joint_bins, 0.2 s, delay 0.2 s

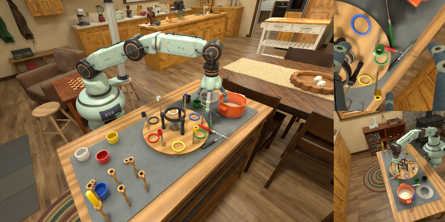R joints -28 58 31 -4 81 30, 618 320 192, 6 2 -100, 100 -4 5, 142, tips 0 -81 146, 70 41 147, -70 41 147. Torso joints 284. Base. Camera 973 -234 639, -62 49 -61, 65 75 -6

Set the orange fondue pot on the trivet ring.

128 128 127 128 128 128 255 128 128 128 128 128 128 128 128 128 128 128 154 128
